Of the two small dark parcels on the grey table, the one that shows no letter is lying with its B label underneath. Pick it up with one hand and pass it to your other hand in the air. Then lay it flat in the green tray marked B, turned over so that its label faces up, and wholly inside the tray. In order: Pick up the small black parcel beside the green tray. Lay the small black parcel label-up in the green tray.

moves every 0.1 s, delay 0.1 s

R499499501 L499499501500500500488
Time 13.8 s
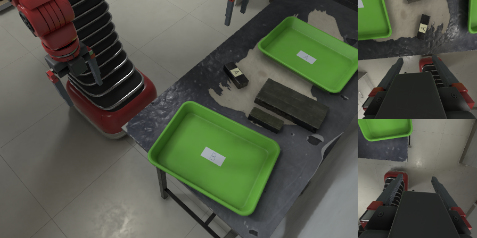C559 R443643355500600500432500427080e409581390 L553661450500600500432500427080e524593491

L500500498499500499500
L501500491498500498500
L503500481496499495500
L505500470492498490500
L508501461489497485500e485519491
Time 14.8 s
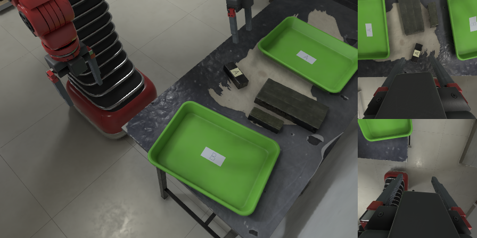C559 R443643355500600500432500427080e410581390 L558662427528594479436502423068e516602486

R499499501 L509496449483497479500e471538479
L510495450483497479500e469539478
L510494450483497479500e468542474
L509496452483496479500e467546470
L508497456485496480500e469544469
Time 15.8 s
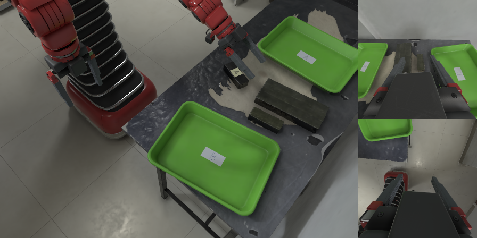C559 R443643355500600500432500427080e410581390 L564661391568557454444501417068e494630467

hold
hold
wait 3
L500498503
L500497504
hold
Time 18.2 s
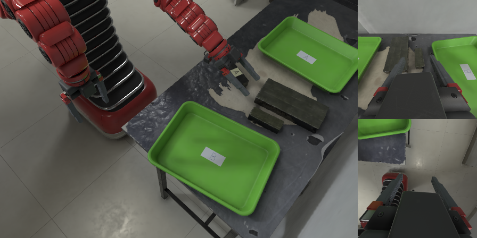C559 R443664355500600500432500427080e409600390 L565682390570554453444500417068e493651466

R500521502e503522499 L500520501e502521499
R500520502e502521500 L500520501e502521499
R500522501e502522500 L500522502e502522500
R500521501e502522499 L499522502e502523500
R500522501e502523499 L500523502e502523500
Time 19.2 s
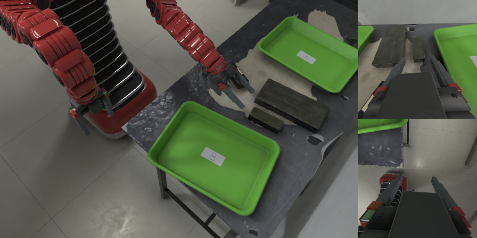C559 R443682355500600500432500427080e409619390 L565700390570554453444500417068e494669466

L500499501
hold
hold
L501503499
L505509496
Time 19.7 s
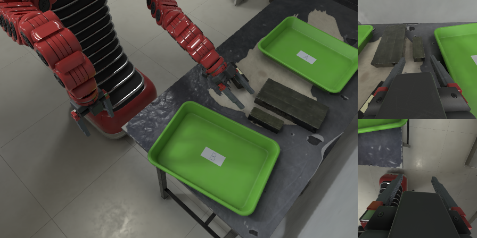C559 R443683355500600500432500427080e410620390 L565701390570554453444500417068e494671466

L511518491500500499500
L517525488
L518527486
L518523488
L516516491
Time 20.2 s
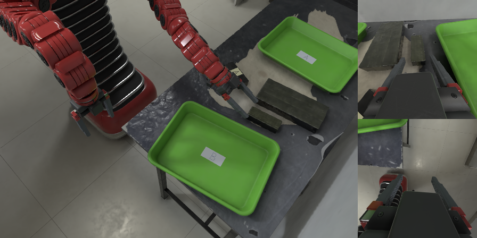C559 R443683355500600500432500427080e410621390 L570710385570553453444501417068e498670462

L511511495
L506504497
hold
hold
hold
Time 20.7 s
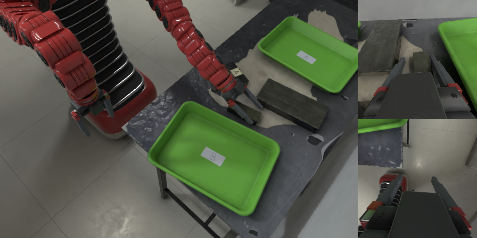C559 R443683355500600500432500427080e410621390 L575713382570553453444500417068e501666456

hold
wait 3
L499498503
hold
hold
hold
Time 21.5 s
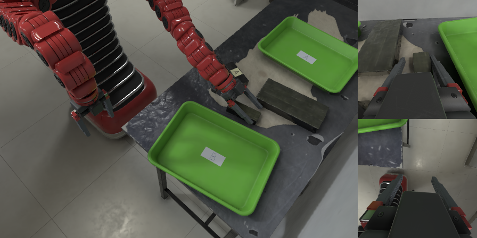C559 R443683355500600500432500427080e410621390 L574713382570553453444500417068e501666456

L494499503500500501500
L489498505501499502500
L479499509502499504500e496499510
L470499513504499507500e494495512
L465501518505498508500e491494514
L465501519505499508500e490498514
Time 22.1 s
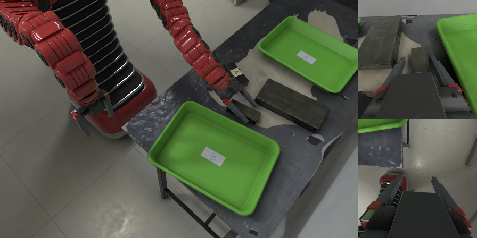C559 R443683355500600500432500427080e410621390 L569713384569557455445500416068e499666460

L472501516504499506500
L482500512
L490499507
hold
hold
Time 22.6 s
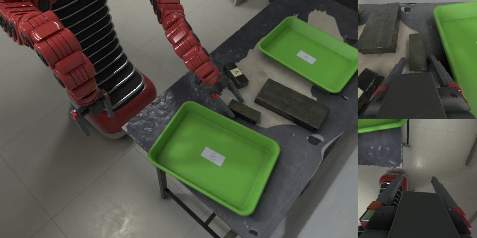C559 R443683355500600500432500427080e410621390 L558714389565564459446500416068e495667464

hold
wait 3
L500499500
hold
hold
hold
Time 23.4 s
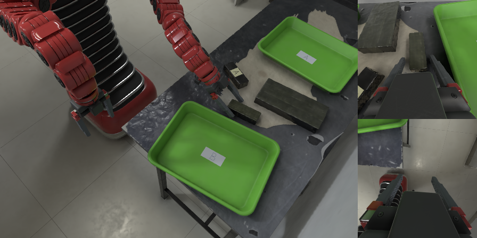C559 R443683355500600500432500427080e410621390 L558714390565564459446500416068e495667464

R500498502500500500490 L499499501499500500473
hold
hold
L500498501500500500500
R500499501
L500498501500500500496
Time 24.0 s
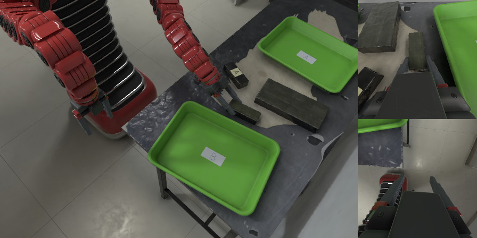C559 R443683355500600500432500427070e410621390 L558714389565564459446500416044e495667464

R501499502 L499498502
R505498505500500499500 L498493502
R512497508501501497500 L497485503
R520497513504503492500 L495474504498500502500
R527497516506505488500 L492465505495501504500e499490510
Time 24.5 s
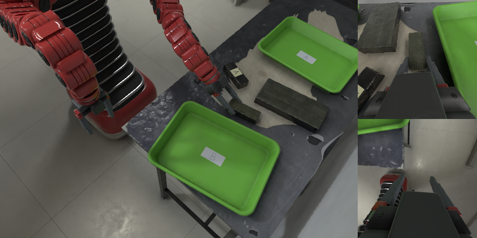C559 R445683356501600501431501427070e410621390 L557713389564565459446500416044e495666465

R532496519508506484500 L490464504490502508500e495502512
R535495520510507481500 L490468504485502511500e493513511
R537494521511508479500e488518494 L491472503482503514500e494518508
R538494521511508479500e486514496 L492475504481502515500e495518507
R538493522511508479500e487518499 L491477505481503515500e498516507
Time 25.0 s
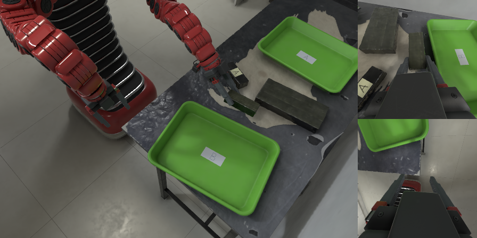C559 R456682362520597510428521434070e407627388 L554701390557565450445484418044e493667469

R537493522511508479500 L490475504481503514500
R537493522511508479500 L490478504482503514500
R537494521511508479500e492531504 L490477504482503514500e506509512
R537493520511508479500 L489479504481503515500
R537492520510508479500 L488478504481503515500
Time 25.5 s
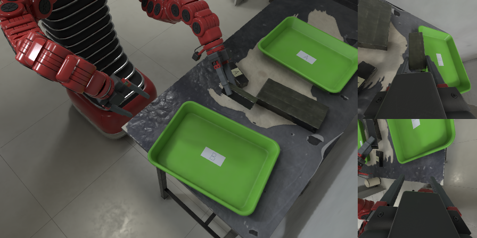C559 R474680371552583521433554449070e403637389 L549691392539559429450449430044e492672473

R537490521510508479500e508547514 L487479505481503515500
R538489521510508478500e517556519 L487479506481503515500e505512513
R537490520511508478500e528562524 L488481507481503515500e505515514
R536491518511508478500e536561528 L487482506481503515500e504515514
R535492518511508479500e540558531 L488481506481503515500e504516514
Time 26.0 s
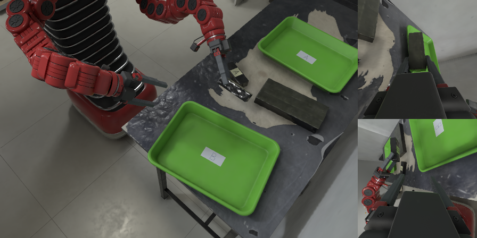C559 R488677378574563524447577464070e407656395 L545683393525546415460425447044e494677479

R534493519511508480500e539554532 L487481508481503515500e503517512
R534494519511508480500e535550533 L487483508482503515500
R535493519511508480500e531545534 L485483508481503515500
R535492519510508480500 L485484508481503515500
R534492519510508480500 L486485510481503515500
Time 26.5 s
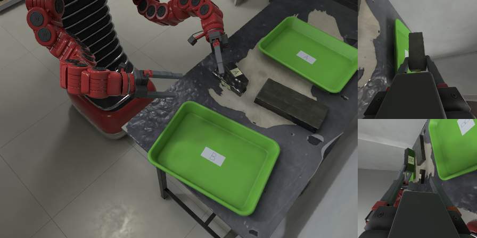C559 R504673386593530521473595484070e422678409 L539676396512524404480406474044e493683484

R531491517509508481500 L487486509483503513500
R528492515508507483500 L488488509485503512500
R523494512506505488500 L490491508489502509500
R518496511504503493500 L491492507492502506500
R510497507502502496500e506509506 Le503516503
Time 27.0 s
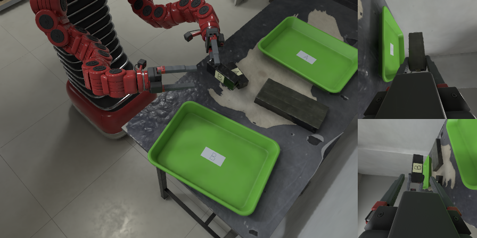C559 R518670392599504514496600498070e431689424 L534671400506503400498400497044e488688487

Re503507500 L496497503
R501498501 L498497501
R500498501500500500500
hold
hold
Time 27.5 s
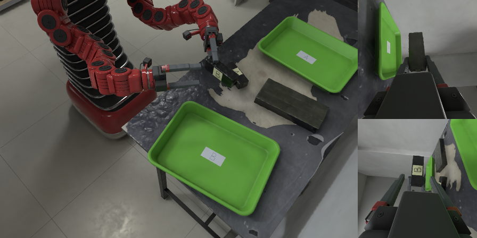C559 R520670394599500513500600500070e433691426 L533670401505500400500400500044e488692488

hold
hold
R499498501 L498498500
hold
hold
R499498501 L499499500
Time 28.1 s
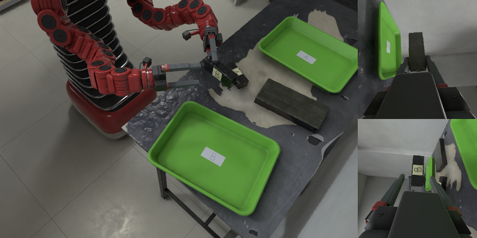C559 R520670394599500513500600500070e433691426 L532670401505500400501400500044e488692487

L499499500
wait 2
R504499501
R511500502
R524500503
R534500504
R539500506
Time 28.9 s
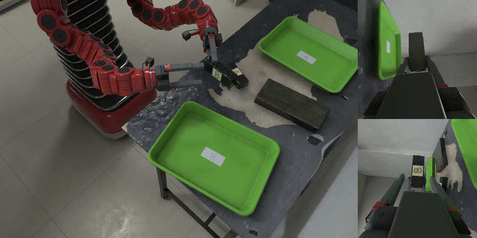C559 R524670394599500513500600500070e434690425 L532670400505500400501400500044e488692487

R538501506500500500500
R530499505
R521500503
hold
R504498501
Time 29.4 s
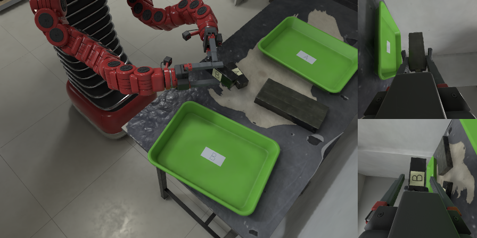C559 R538670396599500514500600500070e438686421 L532670400505500400501400500044e488692487

hold
hold
hold
R499499501499500500471
hold
hold
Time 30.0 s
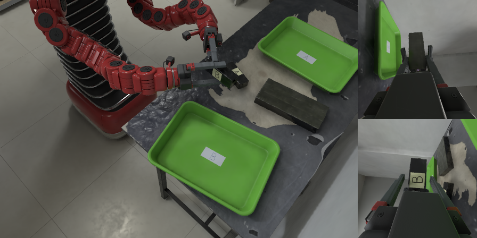C559 R539670396599500513500600500070e439686421 L532670400505500400501400500044e488692487

R499499501500500500500
hold
R500499501500500500496
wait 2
L499498501500500500524
hold
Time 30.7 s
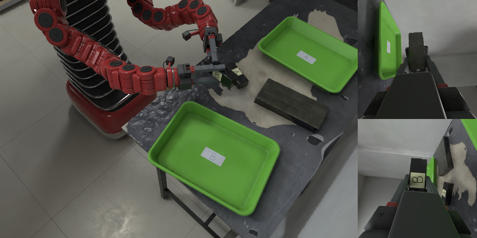C559 R539670396599500514500600499043e439686421 L532670400505500400501400500044e488692487

hold
R499498501
hold
hold
R498498501
R494497499 L501499507
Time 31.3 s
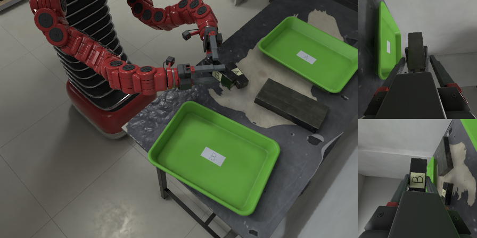C559 R539670396599500513500600499043e439686421 L532670401505500400501400500068e488692487

R488497496 L504498514
R485498491496499504500 L510496528
R484500488491498507500 L516494540
R487502485486497511500 L521491547
R489505485484497513500 L522490545
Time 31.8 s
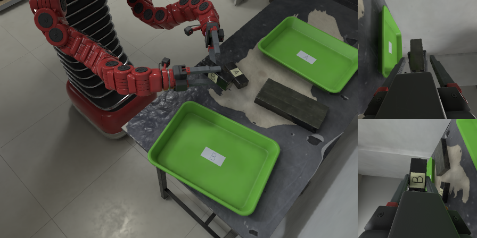C559 R535670393599504514496600495043e437685419 L535669408505500400501400500068e490692491

R491506483482497515500 L519490535
R491507481482497515500 L513492525
R492507480481497515500 L507494514
R492509478481497515500
R494510477481496515500
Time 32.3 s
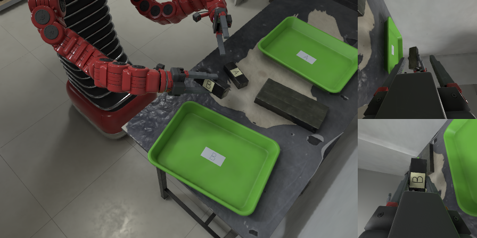C559 R532673387596525515479594473043e435675408 L542667421505500400501400500068e497691498

R495511476481496515500
R495512475481497515500
R495512475481497515500
R495514474482497515500
R496515474482497515500
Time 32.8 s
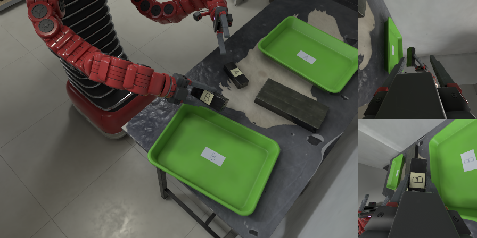C559 R530678377587549510463577448043e435662399 L542666422505500400501400500068e497691498

R496516475481497515500
R496517474481497515500
R497519475481497515500
R498518475481497515500
R497521477481497515500
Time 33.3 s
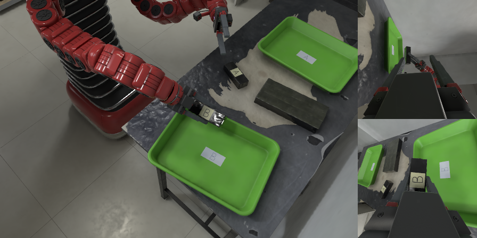C559 R528686365574568498452551429043e439648396 L542666422505500400501400500068e497691498

R497522478481498515500e524487509 Le501499500
R497523480480497515500e527500512 Le501500500
R498526481481497514500e527503513
R499532482483498513500e528502513
R499536483486498510500
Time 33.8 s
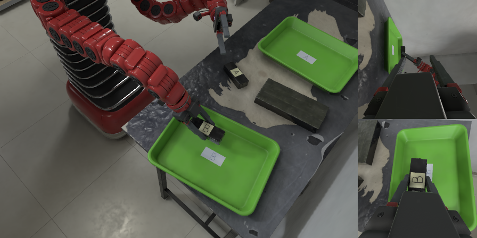C559 R528697355557580480448516416043e448643399 L542666422505500400501400500068e497691498

R499537488491499507500
R499535493
R499528496
R498520499
R498511501
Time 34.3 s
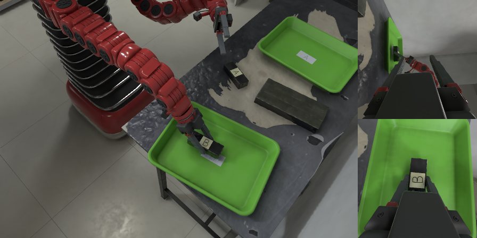C559 R528711349549582471449500414043e456649402 L542666422505500400501400500068e497691498

hold
hold
hold
hold
hold
L500499501
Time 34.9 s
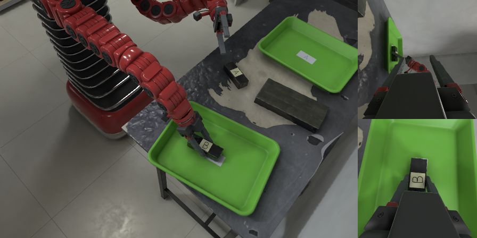C559 R528714349549582470448500414043e457651402 L542666422505500400501400500068e497691498

hold
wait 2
R498500502500500500526
hold
hold
R498499502
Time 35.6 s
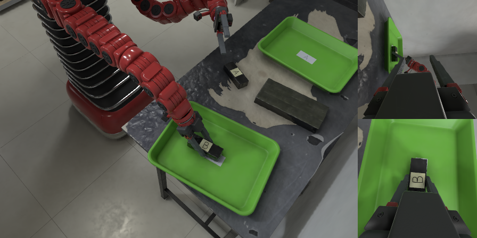C559 R528714349549582470448500414043e457651402 L543666422505500400501400500068e497691499

hold
hold
R497497502
R497493503
R494487504
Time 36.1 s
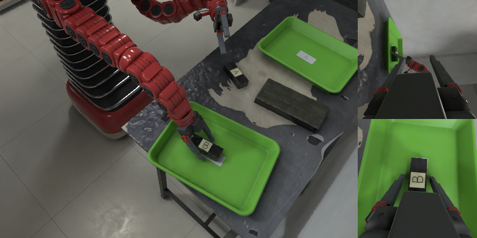C559 R528714349549582470448500414069e457651402 L543666422505500400501400500068e497691499

R490475507e484488496 Le501500500
R485464509e477484495
R481453511e475482498
R480447513e477485500
R480449513
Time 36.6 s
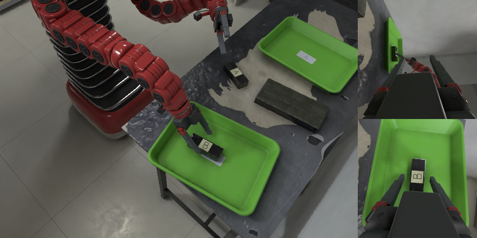C559 R524704351549582470448499415069e449647401 L543666422505500400501400500068e497691499

R483455511
R487465508
R491476506
R495487504
L500499501
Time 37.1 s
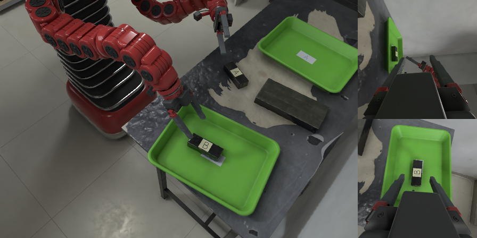C559 R518688355549582470448500415069e443643402 L543666422505500400501400500068e498691498

hold
hold
hold
hold
hold
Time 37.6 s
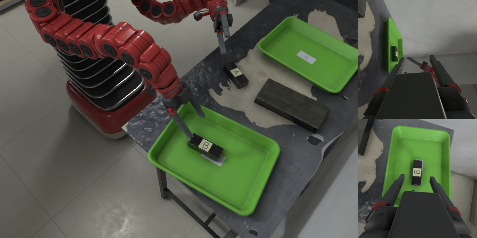C559 R517686355549582470448500414069e443642402 L543666422505500400501400500068e498691498

L499499500
hold
hold
hold
hold
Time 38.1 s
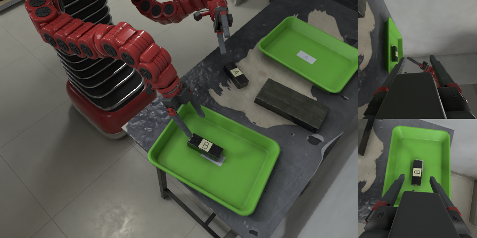C559 R517686355549582470448500414069e443642402 L543666422505500400501400500068e498691498

done
